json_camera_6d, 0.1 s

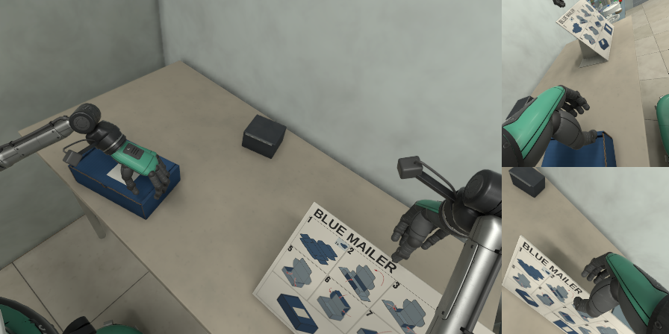R 268 143 538, -32 78 54, 46 -37 81, 41, tips 15 19 124, 21 75 125, 4 74 125, -13 75 122, -27 77 109. L -263 63 750, -6 75 66, -99 -12 4, 40, tips 15 -19 125, 21 -74 126, 4 -74 125, -12 -75 122, -27 -77 109. Base. Camera 775, 13 -63 -76
{"right": {"position": [0.268, 0.143, 0.538], "rotation": [-0.829, -0.506, 0.238, 0.458, -0.371, 0.808], "gripper": 0.041, "thumb": [0.015, 0.019, 0.124], "index": [0.021, 0.075, 0.125], "middle": [0.004, 0.074, 0.125], "ring": [-0.013, 0.075, 0.122], "little": [-0.027, 0.077, 0.109]}, "left": {"position": [-0.263, 0.063, 0.750], "rotation": [-0.110, 0.655, -0.747, -0.992, -0.119, 0.041], "gripper": 0.040, "thumb": [0.015, -0.019, 0.125], "index": [0.021, -0.074, 0.126], "middle": [0.004, -0.074, 0.125], "ring": [-0.012, -0.075, 0.122], "little": [-0.027, -0.077, 0.109]}, "base": [0.000, 0.000, 0.000]}

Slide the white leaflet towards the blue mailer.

{"right": {"position": [0.300, 0.157, 0.538], "rotation": [-0.826, -0.521, 0.214, 0.412, -0.300, 0.860], "gripper": 0.041, "thumb": [0.015, 0.019, 0.124], "index": [0.021, 0.075, 0.126], "middle": [0.003, 0.075, 0.125], "ring": [-0.013, 0.075, 0.122], "little": [-0.027, 0.077, 0.109]}, "left": {"position": [-0.263, 0.063, 0.750], "rotation": [-0.110, 0.655, -0.748, -0.992, -0.118, 0.042], "gripper": 0.040, "thumb": [0.015, -0.019, 0.125], "index": [0.021, -0.074, 0.125], "middle": [0.004, -0.074, 0.125], "ring": [-0.012, -0.074, 0.122], "little": [-0.028, -0.076, 0.109]}, "base": [0.000, 0.000, 0.000]}
